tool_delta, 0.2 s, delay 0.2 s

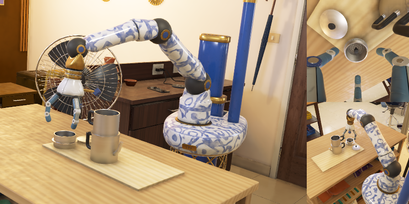R -263 411 1440, -9 99 -9, -39 -12 -92, 101, tips 0 -60 147, 50 29 147, -49 28 147. Base. Camera 512, 2 22 98, 100 -10 0

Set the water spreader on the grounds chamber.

R500499513500499500499t500502499i500500500m499501500
